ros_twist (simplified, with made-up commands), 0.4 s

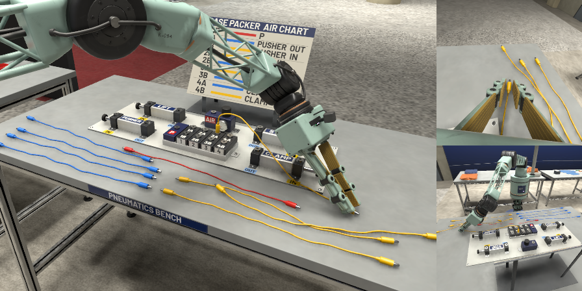R 894 -747 28, -22 -67 -71, -95 31 0, 21. Camera 128 -725 567, 80 34 -49, 41 -91 3

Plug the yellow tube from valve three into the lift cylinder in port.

twist: {linear: {x: 0.000, y: 0.000, z: 0.000}, angular: {x: 0.00, y: 0.00, z: 0.00}}
gripper: {position: 0.000}
